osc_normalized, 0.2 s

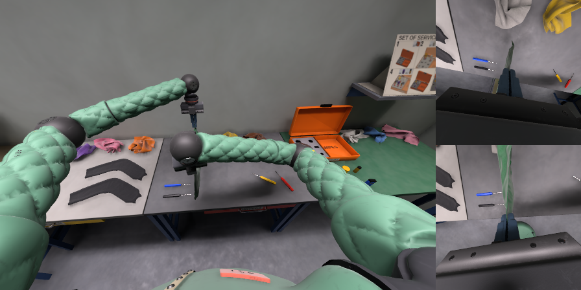R 506 64 1102, 34 4 -94, 14 -99 0, 2. L 798 64 1104, -21 0 -98, 0 -100 0, 2. Base. Head -5 44. Camera 148 -6 1581, 71 -6 -70, -9 -100 0

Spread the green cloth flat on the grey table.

[0.002, -0.002, 0.003, 0.000, 0.000, 0.000, 1.00, 0.000, -0.001, -0.007, 0.000, 0.000, 0.000, 1.00, 0.000, 0.000, 0.000, 0.000, 0.000]
